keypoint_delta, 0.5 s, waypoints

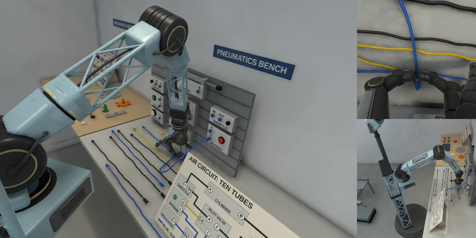R 26 758 956, -2 100 2, -69 -3 72, 3, tips 0 -15 158, 30 124 157, 0 11 160, -30 125 157. Base. Camera 769, 3 49 87, 100 -5 0

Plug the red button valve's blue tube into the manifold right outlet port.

R500495500497499504503500497t500505498i500499501m500491497r500500500 B500500500
